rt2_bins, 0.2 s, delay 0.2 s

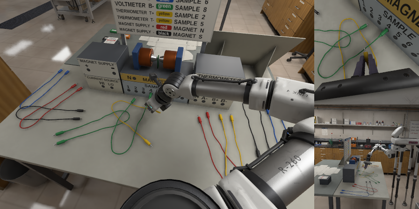R 674 132 78, 26 43 -87, 86 -51 1, 11. Base. Head 12 49. Camera 246 16 595, 65 14 -75, 21 -98 0

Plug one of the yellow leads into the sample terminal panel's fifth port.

0 137 128 126 128 128 78 254 128 128 128 128 128
